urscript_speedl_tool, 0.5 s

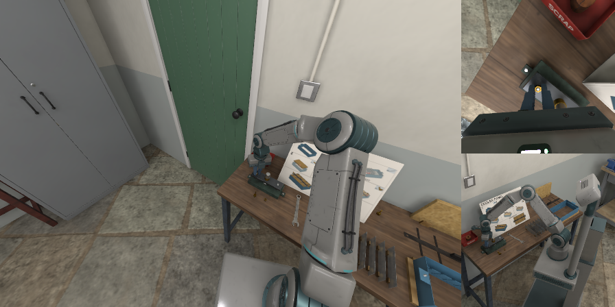R 144 641 550, 0 100 0, 99 0 17, 12. Base. Camera 711, 0 67 74, 100 0 0

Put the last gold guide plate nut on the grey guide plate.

speedl(in_tool([0.000, -0.001, -0.001, -0.01, 0.00, 2.07]), a=5)
rq_move(236)
set_base([0.000, 0.000, 0.000])
